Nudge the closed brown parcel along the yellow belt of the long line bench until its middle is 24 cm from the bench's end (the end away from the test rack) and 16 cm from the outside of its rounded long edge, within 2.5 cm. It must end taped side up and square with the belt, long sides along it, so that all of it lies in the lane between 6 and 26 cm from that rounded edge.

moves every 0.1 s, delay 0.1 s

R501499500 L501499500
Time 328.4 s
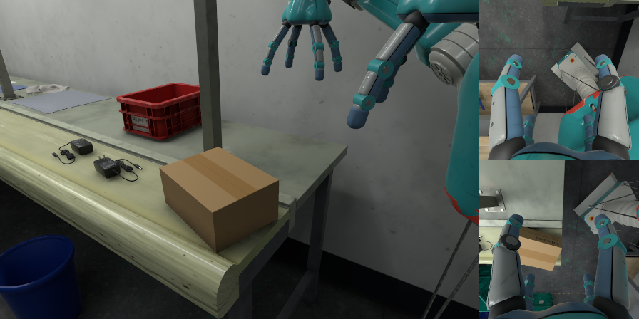C525 R530523403501600499521499402126t500427623i572500623m500572623r428500623e571483459 L543521323501600499479501598126t500573623i573500623m500427623r427500623e560480253

R501501498 L501499499
R501503495500501500500 L501499498
R500508488500502500500 L502498495
R501515480500503500500 L502498493
R502521472500504500500 L502499491
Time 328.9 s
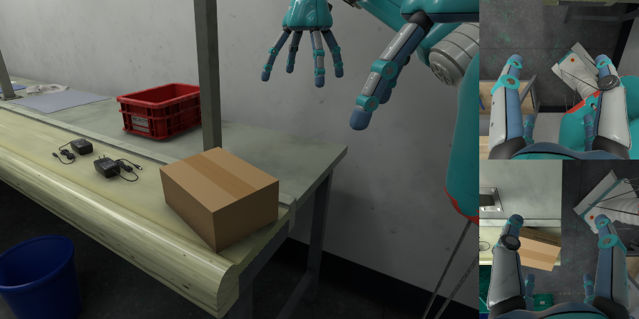C525 R530527399501600499518499402126t500427623i572500623m500572623r428500623e570482458 L544521321501600499479501598126t500573623i573500623m500427623r427500623e560480252

R503525465500506500500 L503499489
R504528460500506501500 L504499487
R505529458500506501500e473485470 L504499486
R505529458499507500500e472486465 L503499486
R505529458499507500500e471489461 L503499485
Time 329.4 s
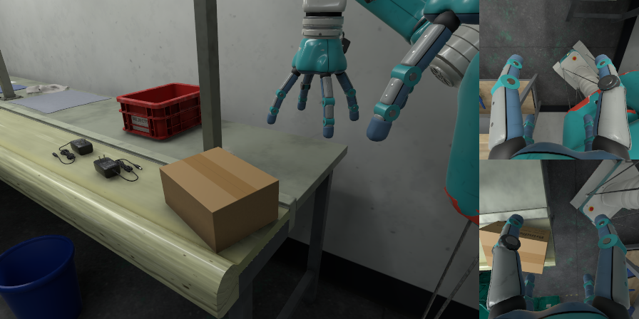C525 R532542378500600500508500400126t500427623i572500623m500572623r428500623e558476446 L545521314501600500479501598126t500573623i573500623m500427623r427500623e561480246

R504529461500506501500e474488458 L503499487
R502526466500505501500e487473448 L503498489
R500524470499505500500e499463438 L504498491
R496528471499505501500e501469429 L503498491
R490535471500506501500e495485427 L502499492
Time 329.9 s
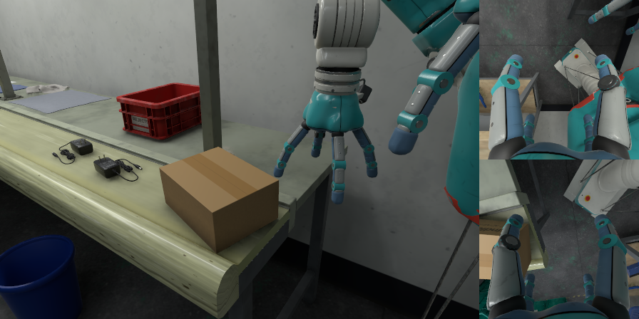C525 R533559357501600500496500400126t500427623i572500623m500572623r428500623e548460410 L547521308501600500479501598126t500573623i573500623m500427623r427500623e563481238

R484539476500506501500e488503437 L501499493
R480539482499505501500e483515453 L502499496
R479533490499503501500e482520471 L502499499
R481525496e484520486
R486517500500501500500e488516494
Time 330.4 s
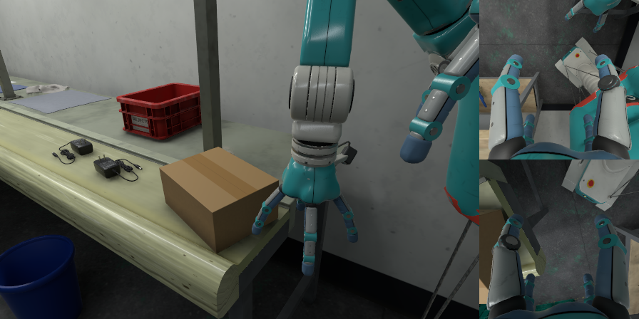C525 R523578349500600500488500401126t500427623i572500623m500572623r428500623e542465389 L547522305501600500479501598126t500573623i573500623m500427623r427500623e564481236

R492509501
R497503501
L501498500
hold
hold
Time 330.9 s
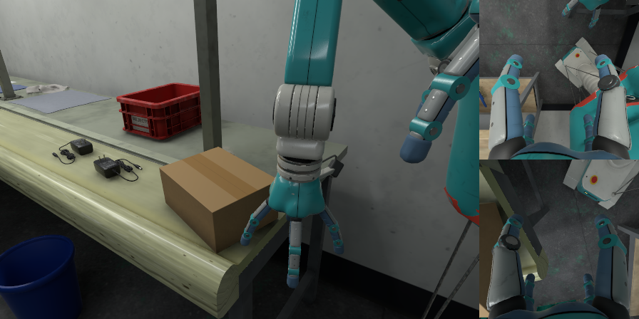C525 R520582349500600500487500401126t500427623i572500623m500572623r428500623e539470387 L547521305501600500479501598126t500573623i573500623m500427623r427500623e564481236

hold
hold
R501498500
R501497500 L502498501
hold
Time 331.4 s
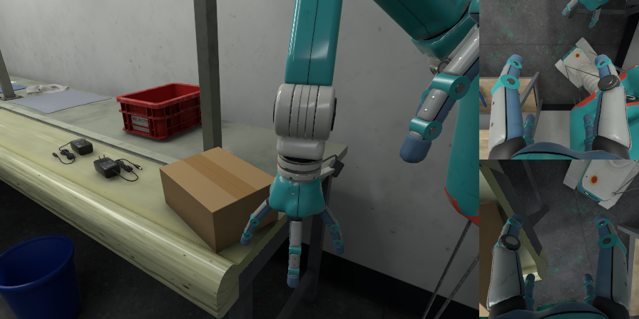C525 R520582349500600500487500401126t500427623i572500623m500572623r428500623e539470387 L547521305501600500479501598126t500573623i573500623m500427623r427500623e564481236

R501498500 L501498500
hold
hold
R500498502
R498498504
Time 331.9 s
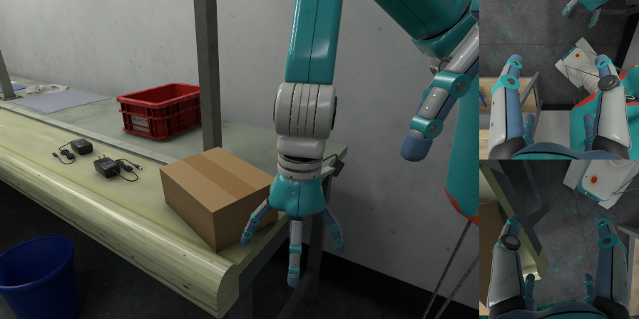C525 R520581349500600500487500401126t500427623i572500623m500572623r428500623e539470387 L547521305501600500479501598126t500573623i573500623m500427623r427500623e564481236

R495498508
R492499511
R490498516
R489498520500499500500
R489498522500496500500
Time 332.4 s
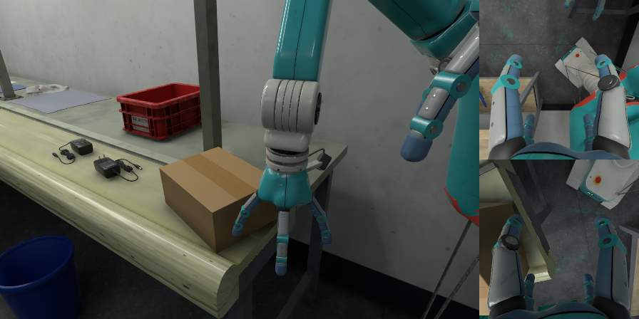C525 R515581356500600500488500401126t500427623i572500623m500572623r428500623e538471394 L547521305501600500479501598126t500573623i573500623m500427623r427500623e564481236

R490498522500493500500
R491498522500491500500
R491499522500491500500
R490499521500491500500e498509525
R489499520500491500500e498512529
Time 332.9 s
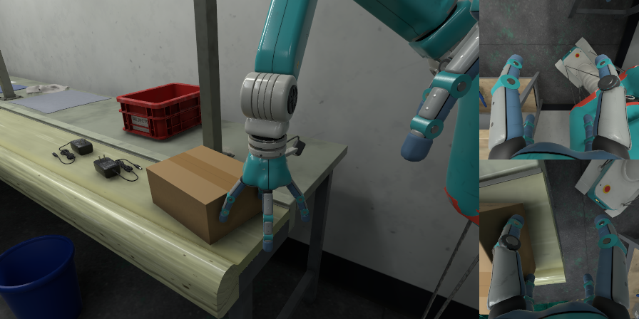C525 R510581367500600500501500400126t500429624i572500623m500572623r428500623e537472404 L547521305501600500479501598126t500573623i573500623m500427623r427500623e564481236

R487498520500492501500t500498499e498515529
R484498519500493501500e498516528
R483498518500494500500t500497499e498517524
R484499517500494500500e498518521
R485499512500496500500t500497499e498516516
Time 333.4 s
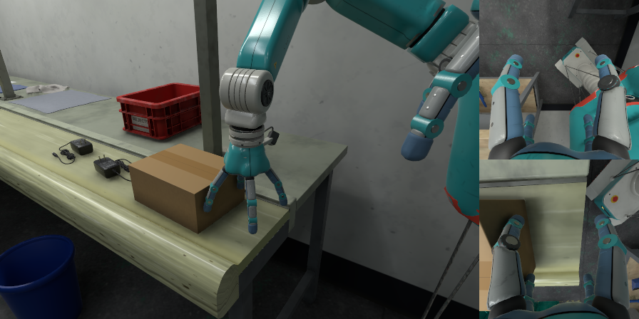C525 R502581377500600500514500401126t500428623i572500623m500572623r428500623e536480419 L547521305501600500479501598126t500573623i573500623m500427623r427500623e564481236

R487498507t500497499e497514510
R491498504e498510507
R494499503e498508505
Re499504502
hold
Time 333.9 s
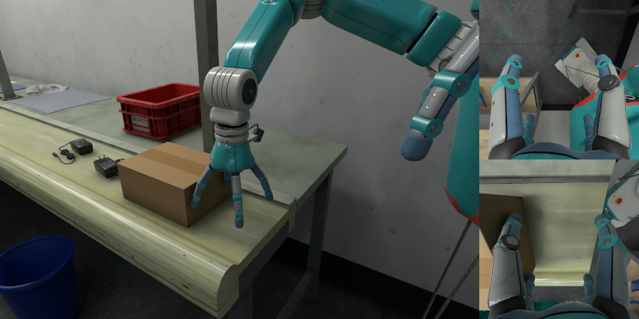C525 R496581380500600500517500401126t500426623i572500623m500572623r428500623e535487425 L547521305501600500479501598126t500573623i573500623m500427623r427500623e564481236

hold
Rt500500499
hold
R504498498
R508498495t500501501
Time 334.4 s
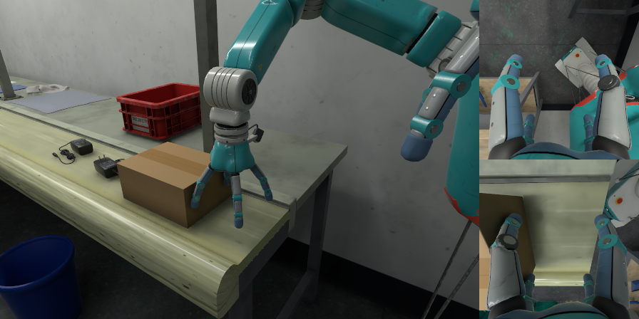C525 R497581380500600500517500401126t500426622i572500623m500572623r428500623e535487425 L547521305501600500479501598126t500573623i573500623m500427623r427500623e564481236

R513495491
R518491487
R523484484
R526476482
R525466483
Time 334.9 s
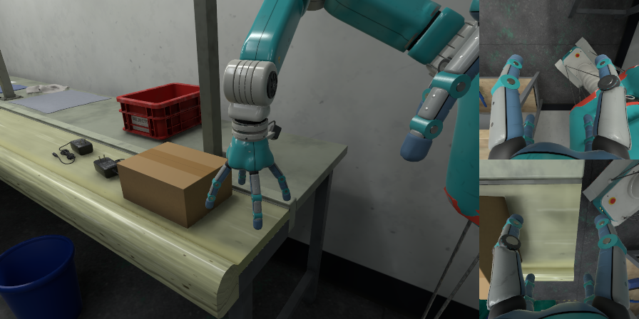C525 R507575373500600500517500401126t500427623i572500623m500572623r428500623e537481424 L547521305501600500479501598126t500573623i573500623m500427623r427500623e564481236

R521460486
R516459490
R512460492
R509465494
R506472497
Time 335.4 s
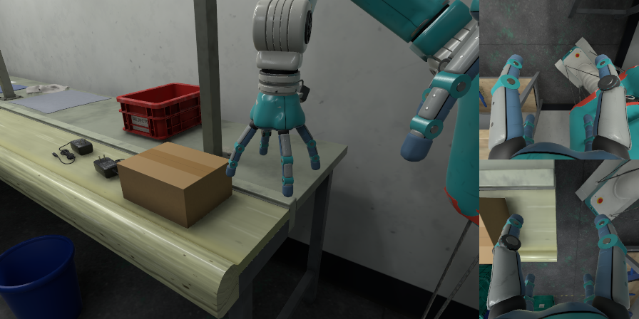C525 R515554367500600500517500401126t500427623i572500623m500572623r428500623e545471425 L547521305501600500479501598126t500573623i573500623m500427623r427500623e564481236

R503481499
R502488499
R501494499
R501497500
hold
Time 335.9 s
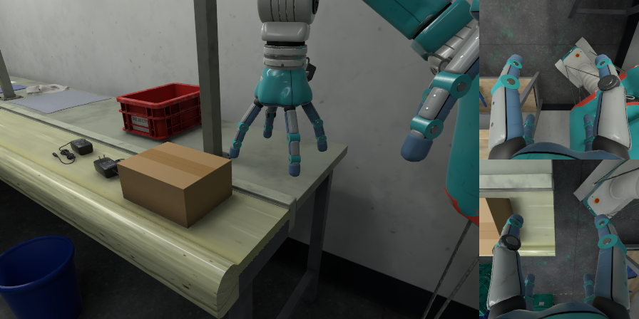C525 R516549367500600500517500401126t500427623i572500623m500572623r428500623e547470426 L547521305501600500479501598126t500573623i573500623m500427623r427500623e564481236

hold
hold
hold
hold
hold
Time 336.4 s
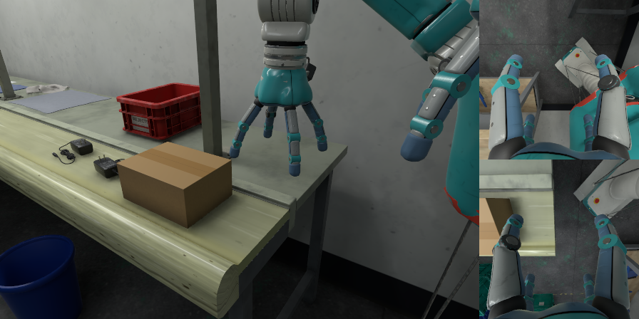C525 R516549367500600500517500401126t500427623i572500623m500572623r428500623e547470426 L547521305501600500479501598126t500573623i573500623m500427623r427500623e564481236

hold
hold
hold
hold
hold
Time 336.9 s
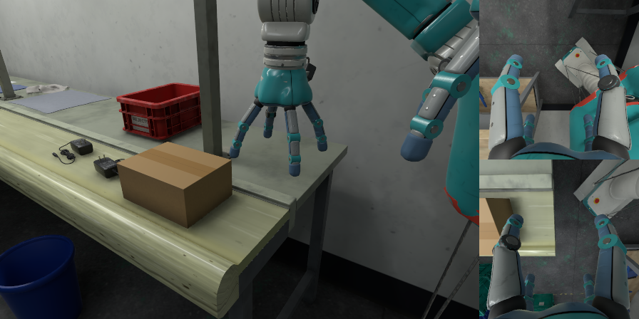C525 R516549367500600500517500401126t500427623i572500623m500572623r428500623e547470426 L547521305501600500479501598126t500573623i573500623m500427623r427500623e564481236

hold
hold
hold
hold
hold
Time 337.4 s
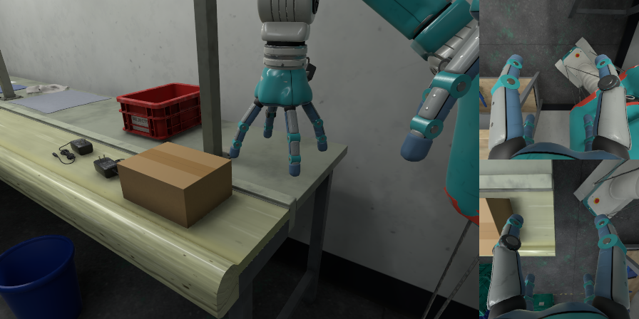C525 R516549367500600500517500401126t500427623i572500623m500572623r428500623e547470426 L547521305501600500479501598126t500573623i573500623m500427623r427500623e564481236

done
